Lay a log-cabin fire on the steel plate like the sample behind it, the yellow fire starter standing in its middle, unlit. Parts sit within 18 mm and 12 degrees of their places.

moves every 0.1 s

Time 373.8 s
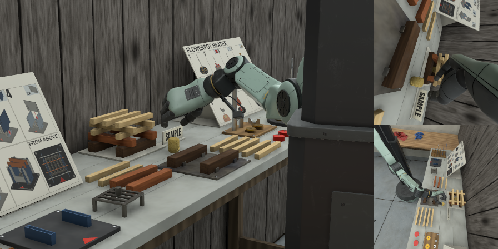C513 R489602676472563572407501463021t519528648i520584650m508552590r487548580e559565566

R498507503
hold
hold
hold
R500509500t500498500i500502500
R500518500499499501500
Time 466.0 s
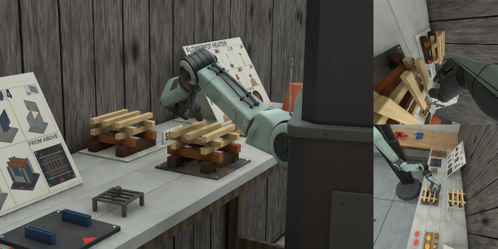C513 R501590653542564564416500555011t519535649i521578650m508552586r487548579e553580538

R500482500m500501504
R500490500
hold
Rm500500502
hold
hold
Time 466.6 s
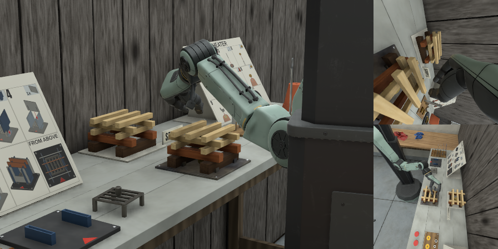C513 R501587653542564564416500555011t519535649i521578650m508553590r487548580e552579539

R504495494t500497500i499503500
R508489486t500494500i499506500
R513480476t500490500i499509500
R517473468t500489500i499511500
R520470463
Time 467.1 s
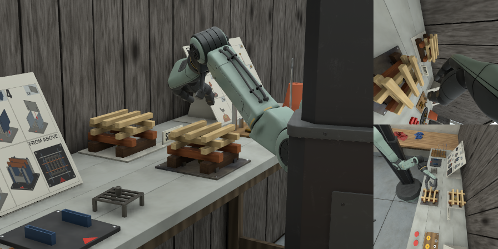C513 R507577641541564565416500554027t519524649i520588651m508553590r487548580e555582534

R520472462
R519478465
R517485469
R512490478
R507493487
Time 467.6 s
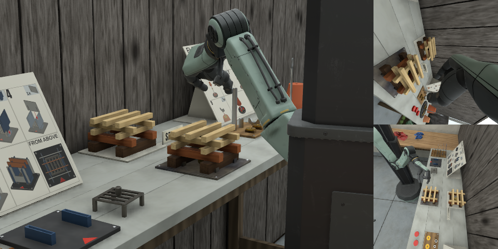C513 R515567625541564565416499554031t519522649i519591650m508553590r487548580e560585526

R503496495
R501499499
hold
hold
hold
